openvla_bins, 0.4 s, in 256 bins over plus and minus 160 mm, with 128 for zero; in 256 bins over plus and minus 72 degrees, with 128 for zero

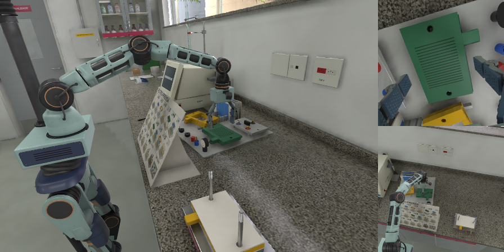R 159 -8 1016, 5 91 41, -88 23 -41, 118. Base. Camera 498, -7 -91 -41

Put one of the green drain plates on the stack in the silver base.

128 133 131 127 128 128 219 128 128 128
